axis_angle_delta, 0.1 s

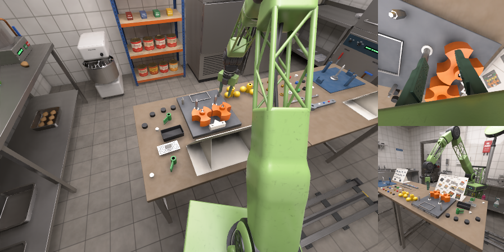R 840 85 141, -1 0 -100, -47 -88 1, 50. Base. Camera 16 205 772, 64 9 -77, 13 -99 0

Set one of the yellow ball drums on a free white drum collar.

position: 4.3 -3.7 -0.5; rotation: 0.06 -0.23 0.97 2.2
base: 0.0 0.0 0.0
